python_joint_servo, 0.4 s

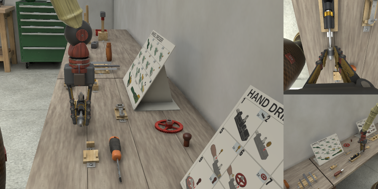R joints 4 5 40 112 0 23 107, 439 -26 835, 0 0 -100, 94 -35 0, 25. Torso joints 196. Base. Camera 132 -909 1255, 49 80 -34, 86 -51 4
arm.servo_j([0.067, 0.082, 0.707, 1.950, 0.006, 0.403, 1.860])
arm.gripper.move(0.025)
torso.move(0.196)
base.move(0.000, 0.000, 0.000)

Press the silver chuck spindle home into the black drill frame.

arm.servo_j([0.046, 0.087, 0.703, 1.942, 0.023, 0.409, 1.865])
arm.gripper.move(0.000)
